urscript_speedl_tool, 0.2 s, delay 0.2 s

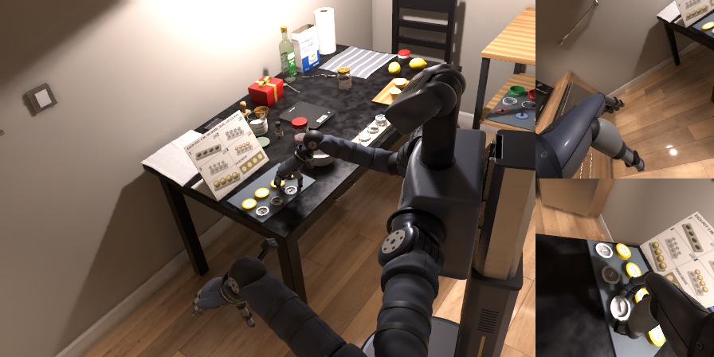R -83 1102 1332, 0 100 0, -100 0 2, 43, tips 15 15 124, 24 73 125, 6 73 125, -10 40 65, -21 39 59. L -217 846 621, 0 100 0, 85 0 -53, 96, tips 15 12 123, 21 -106 124, 4 -106 125, -13 -107 122, -28 -104 102. Base. Camera 1875, -9 61 78, 99 15 0

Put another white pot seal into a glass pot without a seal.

speedl(in_tool([-0.002, -0.003, -0.013, 0.00, 0.00, 0.00]), a=5) # right
rq_move(150) # right
set_thumb([0.000, 0.000, 0.000]) # right
set_index([0.000, 0.000, 0.000]) # right
set_middle([0.000, 0.000, 0.000]) # right
set_ring([0.000, 0.000, 0.000]) # right
set_little([0.000, 0.000, 0.000]) # right
speedl(in_tool([0.000, 0.000, 0.000, 0.00, 0.00, 0.00]), a=5) # left
rq_move(0) # left
set_thumb([0.000, 0.000, 0.000]) # left
set_index([0.000, 0.000, 0.000]) # left
set_middle([0.000, 0.000, 0.000]) # left
set_ring([0.000, 0.000, 0.000]) # left
set_little([0.000, 0.000, 0.000]) # left
set_base([0.000, 0.000, 0.00])
